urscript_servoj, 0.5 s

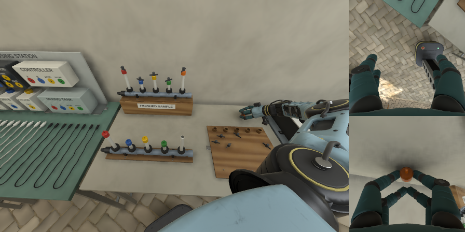R joints 82 89 -134 50 9 47 -13, 381 -700 829, 70 11 -71, -16 99 0, 19, tips 19 -18 130, 19 17 131, -19 7 127, -19 -6 127. L joints 126 95 -102 126 -78 111 -56, 328 375 1068, 0 0 -100, 0 -100 0, 112, tips 19 66 131, 19 -66 131, -19 -66 131, -19 66 131. Torso joints 689. Base. Head -29 47. Camera 121 -40 1389, 60 -33 -73, -49 -87 0
servoj([1.4276, 1.5590, -2.3305, 0.8707, 0.1533, 0.8119, -0.2285]) # right
rq_move(212) # right
set_thumb([0.019, -0.018, 0.130]) # right
set_index([0.019, 0.017, 0.131]) # right
set_middle([-0.019, 0.007, 0.127]) # right
set_ring([-0.019, -0.006, 0.127]) # right
servoj([2.1975, 1.6528, -1.7788, 2.2062, -1.3544, 1.9334, -0.9721]) # left
rq_move(0) # left
set_thumb([0.019, 0.066, 0.131]) # left
set_index([0.019, -0.066, 0.131]) # left
set_middle([-0.019, -0.066, 0.131]) # left
set_ring([-0.019, 0.066, 0.131]) # left
set_torso([0.689])
set_base([0.000, 0.000, 0.0000])
set_head([-0.5125, 0.8179])

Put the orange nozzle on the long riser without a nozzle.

servoj([1.4512, 1.7510, -1.9326, 1.2036, -0.6343, 0.8155, 0.2505]) # right
rq_move(247) # right
set_thumb([0.019, -0.008, 0.126]) # right
set_index([0.019, 0.000, 0.124]) # right
set_middle([-0.019, 0.003, 0.125]) # right
set_ring([-0.019, -0.003, 0.125]) # right
servoj([2.1972, 1.6532, -1.7791, 2.2055, -1.3549, 1.9332, -0.9732]) # left
set_base([0.000, 0.000, -0.0001])
set_head([-0.5112, 0.8179])
